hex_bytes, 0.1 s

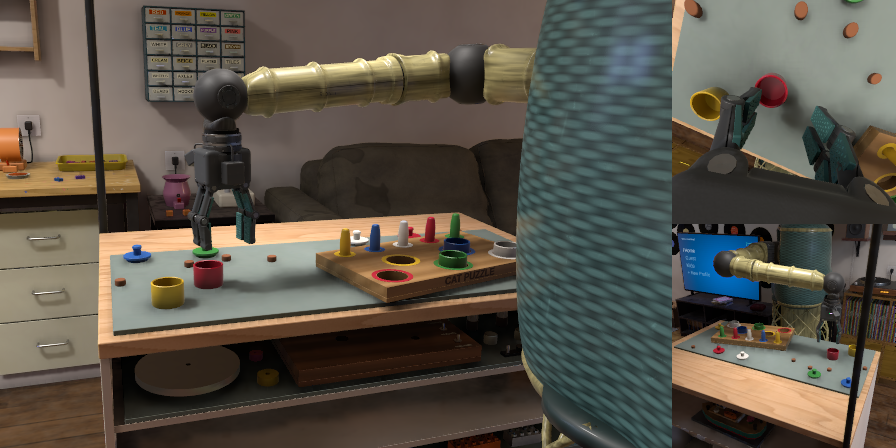R -182 283 1058, 1 100 -1, 82 0 57, 66. Camera 380, 1 24 97, 100 -2 0

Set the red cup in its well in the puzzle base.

8267B484480080080068B
